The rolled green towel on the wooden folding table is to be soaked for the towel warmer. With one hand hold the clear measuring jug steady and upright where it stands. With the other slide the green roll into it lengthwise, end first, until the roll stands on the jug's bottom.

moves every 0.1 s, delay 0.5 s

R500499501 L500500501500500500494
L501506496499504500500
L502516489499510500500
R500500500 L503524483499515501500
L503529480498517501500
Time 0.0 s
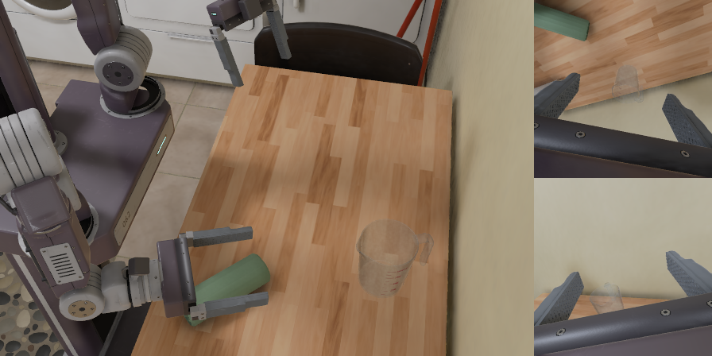C548 R498696379597507523522505403110e424630379 L498680479531590469576497565110e414619505

L504531479497518501500
L503531479497519500500
L503531480498519500500
L502531480498519500500
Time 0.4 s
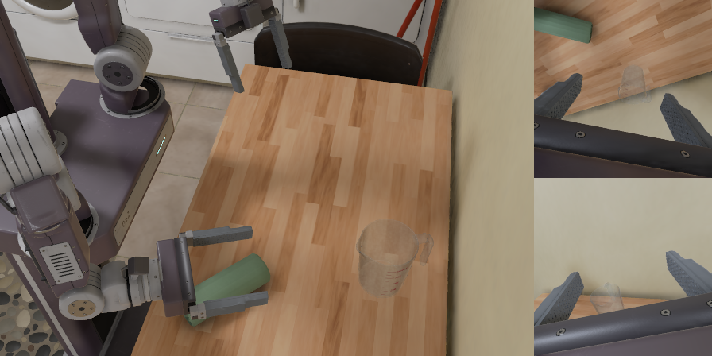C548 R498696380597507523522505403110e424630379 L499686475526590465583498555104e418619505

L502531480497519501500
L501532480497519501500
L501532480498519500500
L501531481498519500500
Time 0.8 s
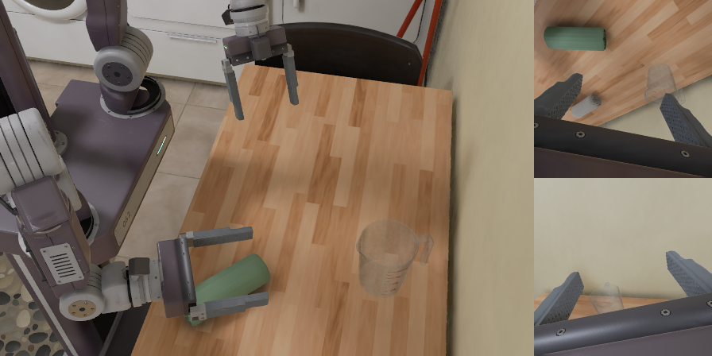C548 R498696379597507523522505403110e424630379 L501699466514589457595500531104e431619503

L500531481497519500500
L500531481497519500500
L499532482498519500500
L499532482498518501500
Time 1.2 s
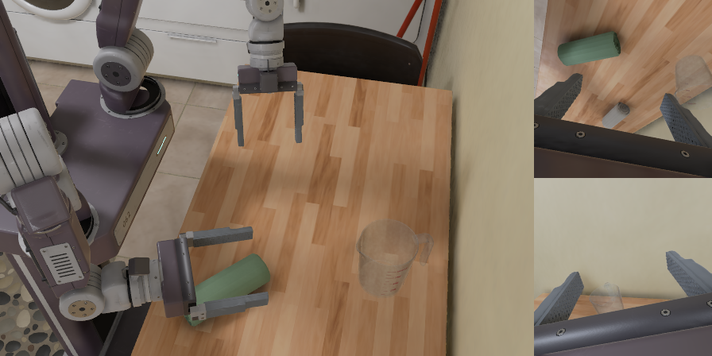C548 R498696379597507523522505403110e424630379 L502713457500588452600502503104e447623500

L498532483497518501500
L497532484497519500500
L497532484498519500500
L496532484498518500500
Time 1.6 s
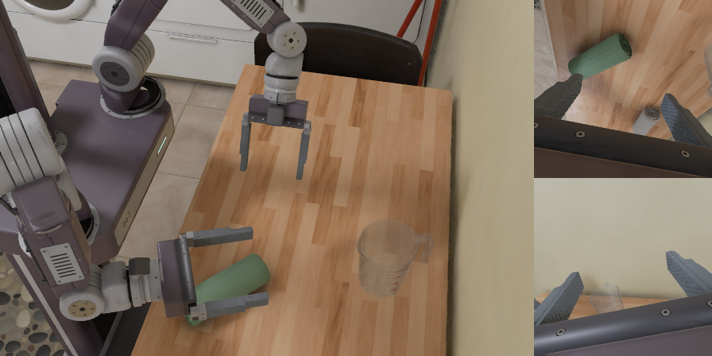C548 R498696379597507523522505403110e424630379 L502727449485586451597502475104e462630495

L495531485498517500500
L495530487497517500500
L495528489498516500500
L494525491498514500500
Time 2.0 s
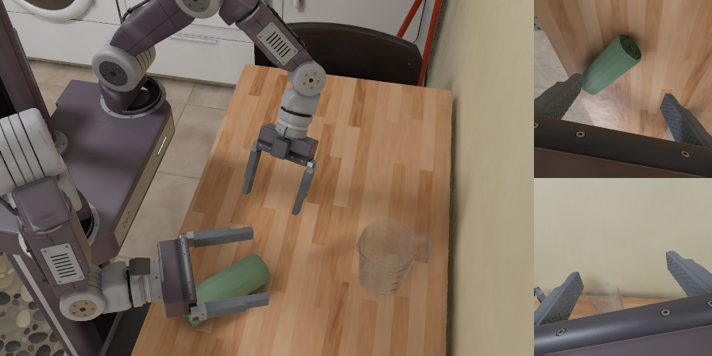C548 R499696379597507523522505403110e424630379 L501741442470584455586503449104e475643488

L493522492498512500500
L494519493498511500500
L495513496499507500500
hold
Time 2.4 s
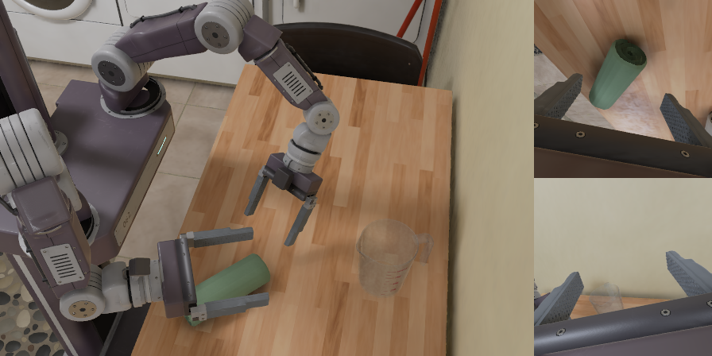C548 R499696379597507523522505403110e424630379 L500754436459583462570502429104e482656480

hold
L500499502500500499500
hold
hold
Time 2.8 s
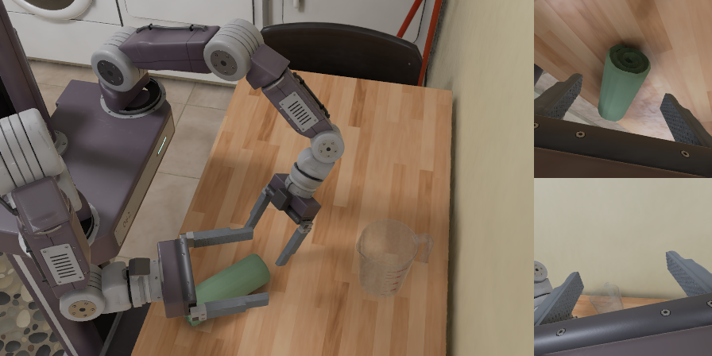C548 R499696379597507523522505403110e424630379 L497762432453582467558500419104e485666476

hold
hold
L499498501
hold
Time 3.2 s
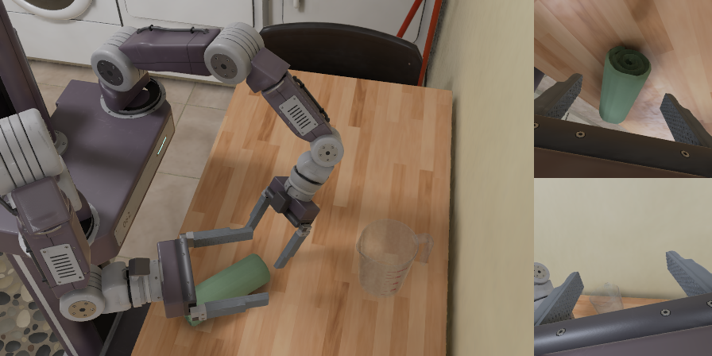C548 R499696379597507523522505403110e424630379 L497763432453582467558500418104e485666476

hold
L498502501
L493513497
L488525492
L484530490
L483529489499500500500
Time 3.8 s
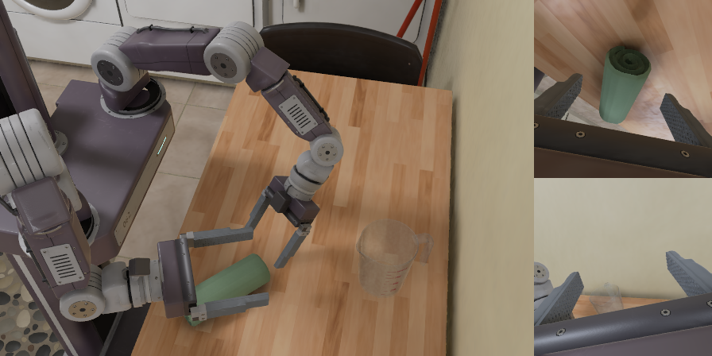C548 R498696379597507523522505403110e424630379 L497762432453582467558500418104e485665476

L484525491
L486522492
L488518494
L491514495
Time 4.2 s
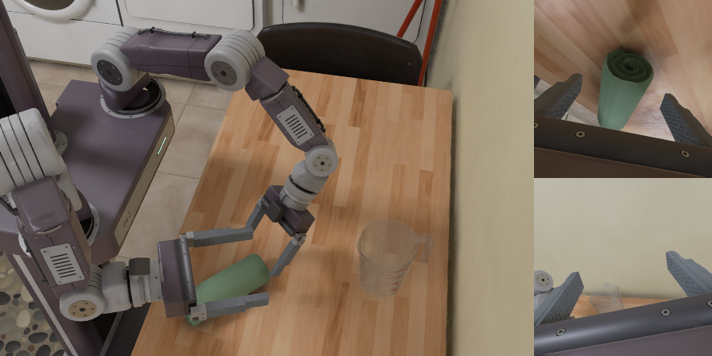C548 R499696379597507523522505403110e424630379 L493771429453582467558500418104e485670473

L494508498
hold
hold
L500499501
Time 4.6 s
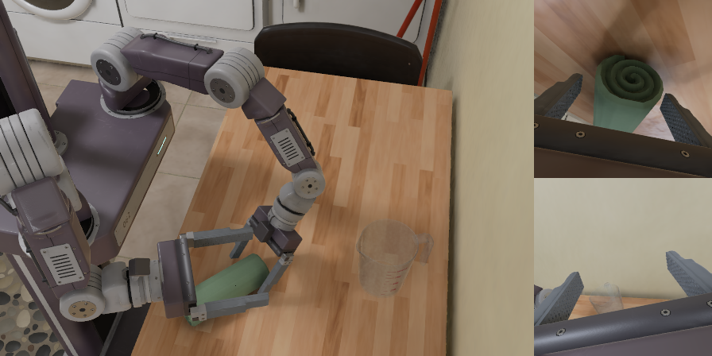C548 R498696379597507523522505403110e424630379 L487781425453582467557500418104e485676469

L500499501500500500460
L500499501500500500460
L499499501500500500460
L499499501500500500460
L499499501500500500490
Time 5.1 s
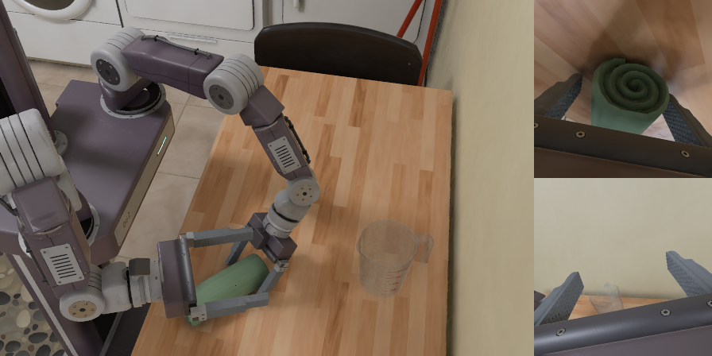C548 R498696379597507523522505403110e424630379 L486784425453582467558500418104e484677468

L499499501500500500490
L499500501500500500490
L499500501500500500490
L499500501500500500490
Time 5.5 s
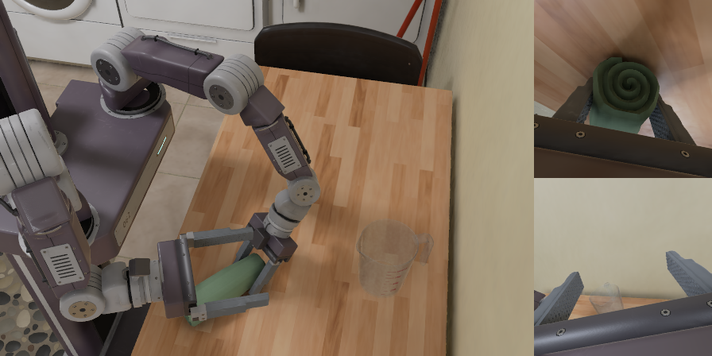C548 R499696379597507523522505403110e424630379 L486783425453582467558500418048e484677468

L499499501500500500490
L499499501500500500490
L499499501500500500490
L499500501500500500490
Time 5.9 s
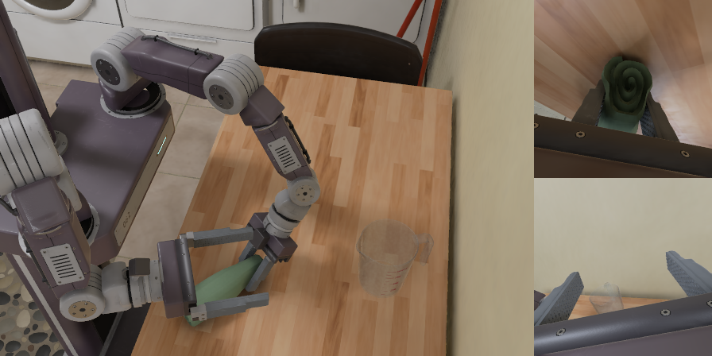C548 R499696379597507523522505403110e424630379 L486783425453582467558500418046e484678468

hold
L500498501
L500488501499501499500
L501477501498503498496
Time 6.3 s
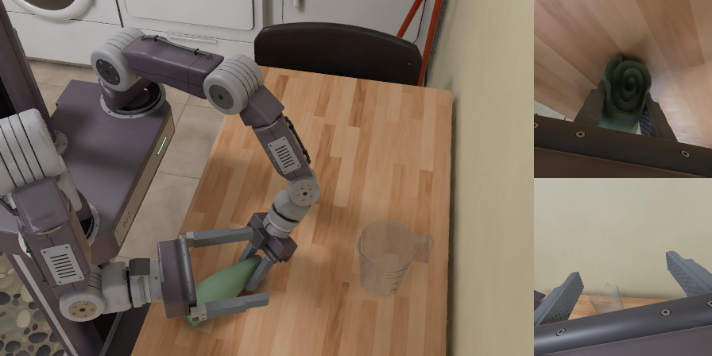C548 R498696379597507523522505403110e424630379 L486783425453582467558500418037e484677468

L503468501496506495500
L505463501494510493500
L507461501492513491500
L510461500492514490500
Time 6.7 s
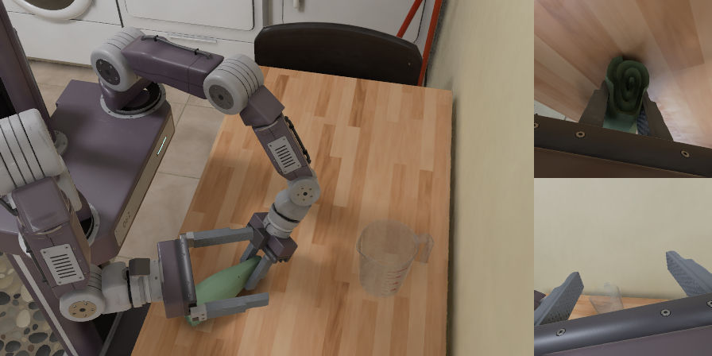C548 R499696379597507523522505403110e424630379 L486782425453582467557500418032e484676468

L513462500491513489500
L515463501491513489500
L517464501491513488500
L518465501491513488500
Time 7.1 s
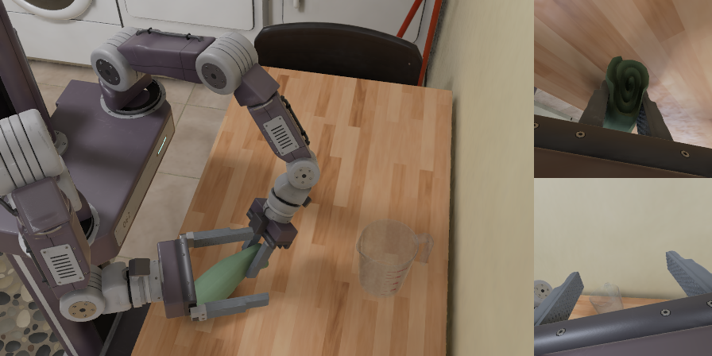C548 R498696379597507523522505403110e424630379 L489768425458584466546488412032e481663470

L519467500492512487500
L521468500492512487500
L523469500492511486500
L524470501492511486500
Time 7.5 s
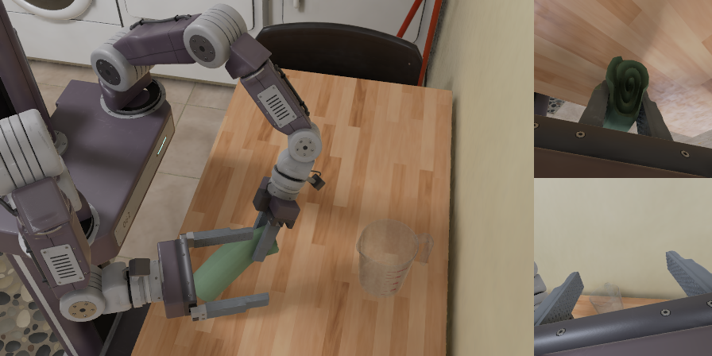C548 R499696379597507523522505403110e424630379 L495752424466586463524470408032e476652474

L524471500493511485500
R500501503500499500500 L525472500493511485500
R507513511498495503500 L526474500493510485500
R515527519497491506500 L527476501494510485500
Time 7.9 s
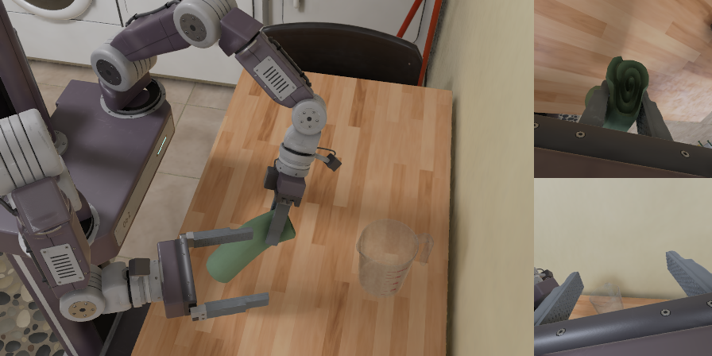C548 R499696379597507523522505403110e424630379 L504739424476588458501457410032e473645478

R521537525496488508500 L528477501494510484500
R523541527495487509500 L528478500495510484500
R524543528495488509500 L528479500495510483500
R523543527494489509500 L528480501495510483500
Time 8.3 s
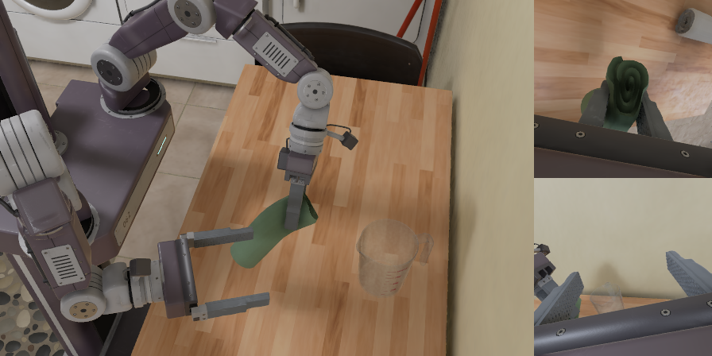C548 R500698381596509525525505403110e425631378 L515727424489587452476451416032e471641482

R523543527494491509500 L529481501496510483500
R525542526494493509500 L529483501496510484500
R526542525494495509500 L529485501496510484500
R526542524493497509500 L530486500497510483500
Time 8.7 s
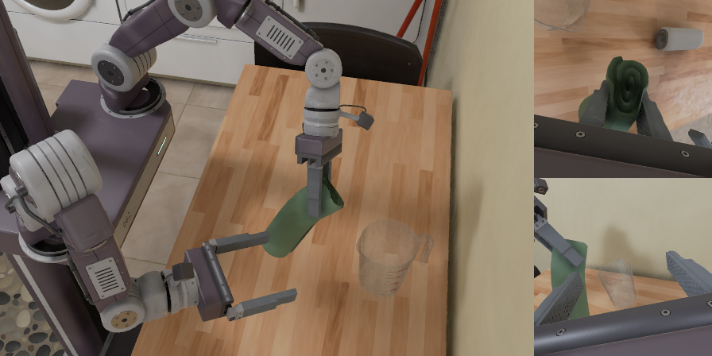C548 R510715392589522541542503409110e438639376 L527719424502585447452454425032e471640484

R526542524493500509500 L530487500497510483500
R527541523494502509500 L529489501497510483500
R527538521495503509500 L528491501497509484500
R526536519495504508500 L526493500498508485500
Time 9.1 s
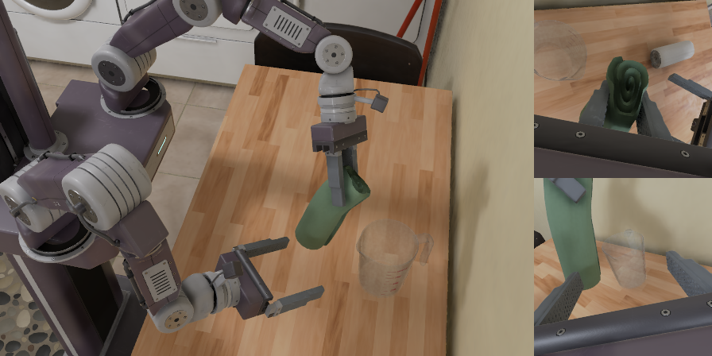C548 R520734402580536549552501414110e452648379 L540712424513580442432464436032e473641486

R523532516495505507500 L523495500499508486500
R521528514496505507500 L521496500499508488500
R520524512497505506500 L517498501499507490500
R517520510497504505500 L514499501498505491500
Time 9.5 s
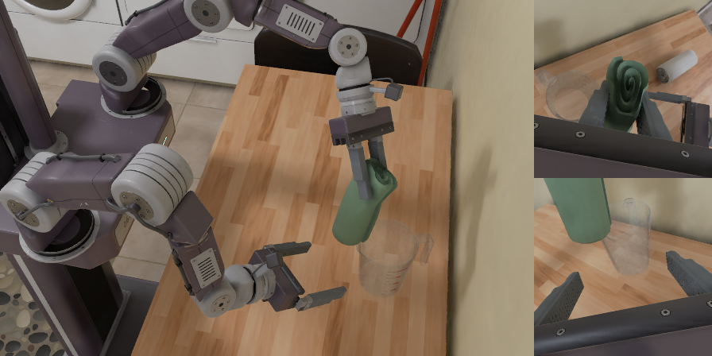C548 R532752412575549545551500414110e463657389 L553708424522574436416481448032e477646487

R510510506498503503500 L508499500
R503502501
hold
hold
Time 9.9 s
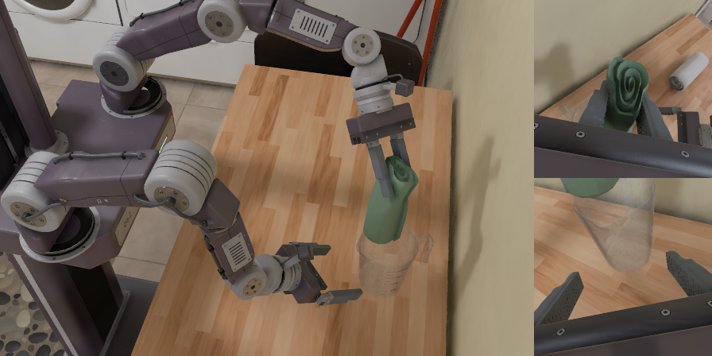C548 R542765419572559537546500411110e470665398 L563707425527569433409496459032e482652488

hold
hold
hold
R498498500
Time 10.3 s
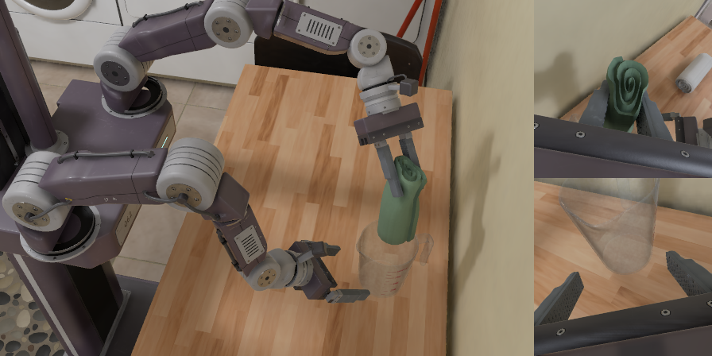C548 R544768420571562535544500410110e471667401 L565707425529567431408500461032e484654488

R498498500 L497498500
hold
hold
hold
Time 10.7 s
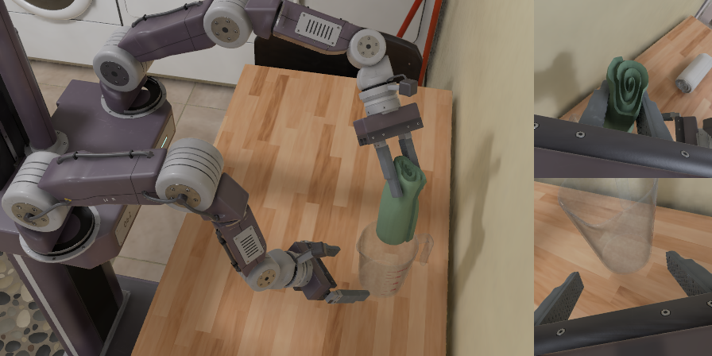C548 R544768420571562534544500410110e471667401 L565707424529567431408500461032e484654488

hold
hold
hold
hold
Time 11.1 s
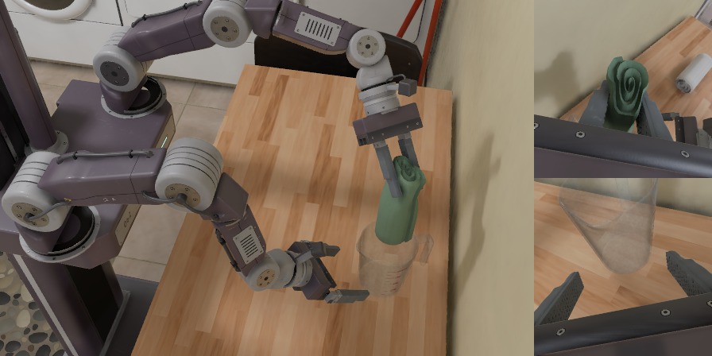C548 R544767420571561534544500410110e471666401 L565707424529567431408500461032e483654488

hold
hold
hold
hold
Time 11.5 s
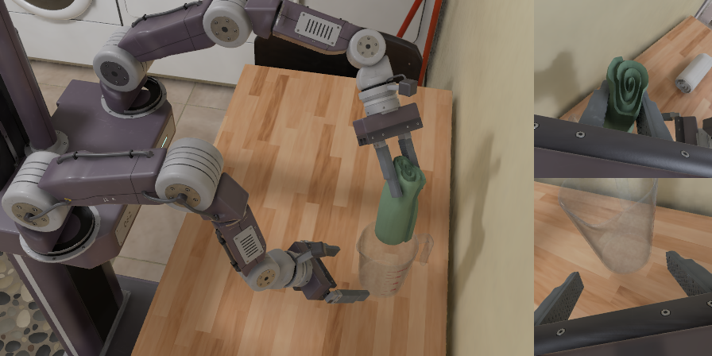C548 R544767420571562534544500410110e471667401 L565707424529567431408500461032e483654488

hold
hold
hold
hold
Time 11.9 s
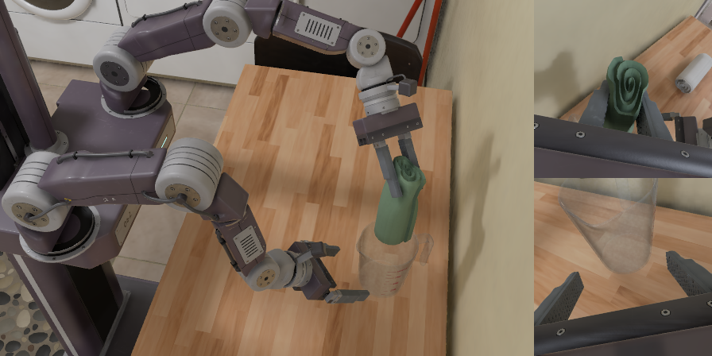C548 R544767420571562534544500410110e471666401 L565707424529567431408500461032e483654488

hold
hold
hold
hold
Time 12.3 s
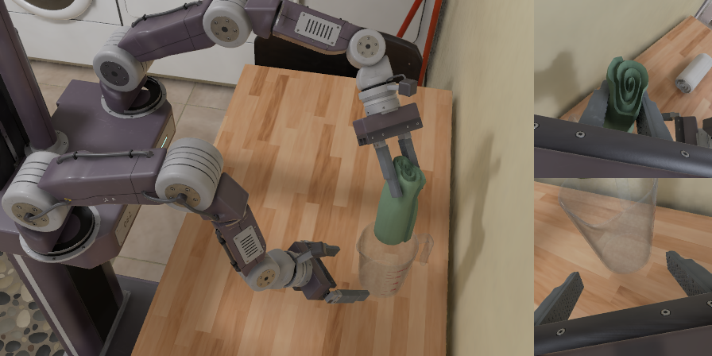C548 R544767420571562534544500410110e471666401 L565707424529567431408500461032e483654488

hold
hold
hold
hold
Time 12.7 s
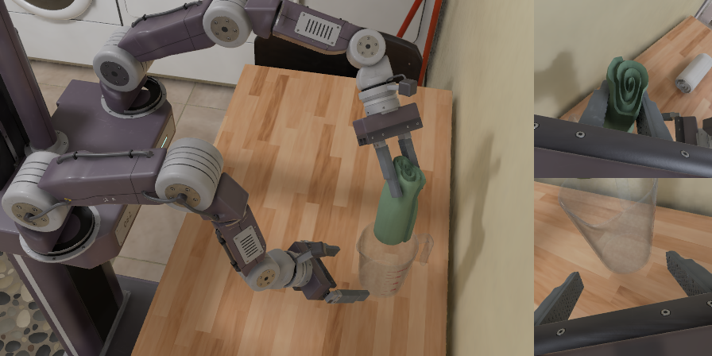C548 R544767420571562534544500410110e471666401 L565707424529567431408500461032e483654488

hold
hold
hold
hold
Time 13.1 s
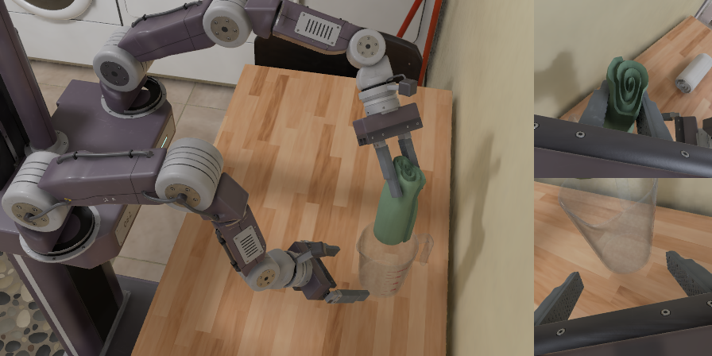C548 R544767420571562534544500410110e471666401 L565707424529567431408500461032e483654488

hold
hold
R508505504
R517510508
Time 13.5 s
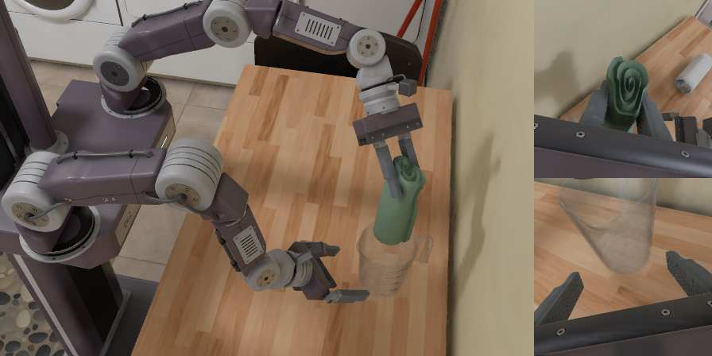C548 R544767420571562534544500410110e471666401 L565707424529567431408500461032e483654488

R521512510
R520510510
R517508508
R514507507
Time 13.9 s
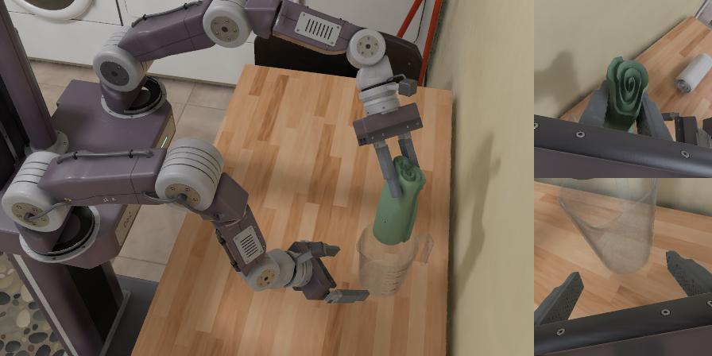C548 R545768420571561534544500410110e472668401 L565707424529567432408500461032e483654488

R512505506
R509504505
R504502503500500500500
hold
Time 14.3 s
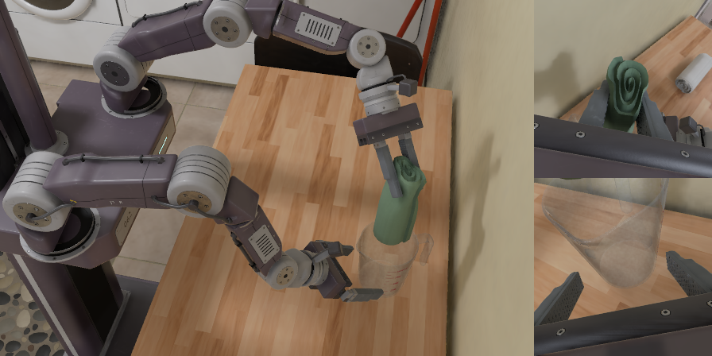C548 R554773424571562535544500410110e474676405 L565707424529567432408500461032e483654488

hold
hold
hold
hold
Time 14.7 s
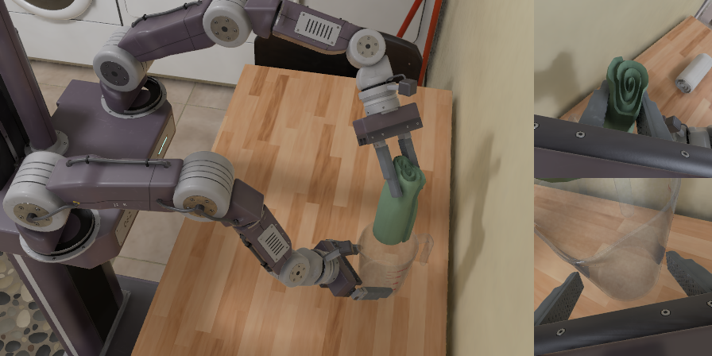C548 R558775426571562535544500410110e475680406 L565707424529567431408500461032e483654488

R499499501
hold
hold
hold
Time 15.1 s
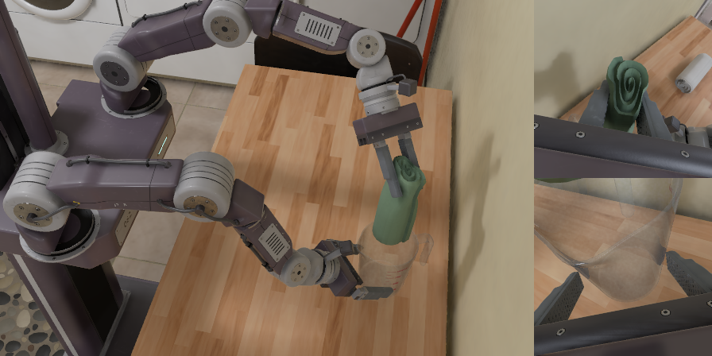C548 R558775426571562535544500410110e475680406 L565707424529567431408500461032e483654488

hold
R499499500500500500483
hold
hold
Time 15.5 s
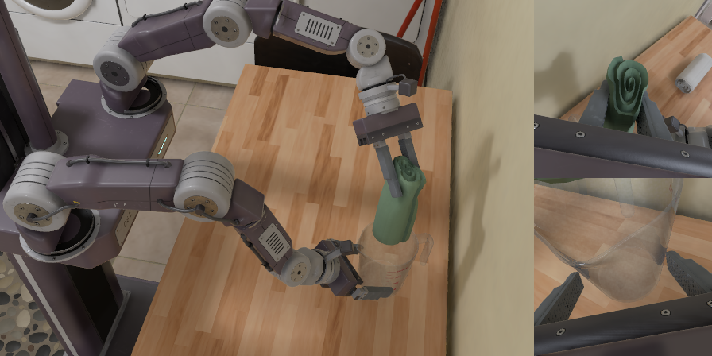C548 R558775427571562535544500410110e475680406 L565707424529567431408500461032e483654488

R498499501
L499501500
L499511499497500498500
L499524499494500498500
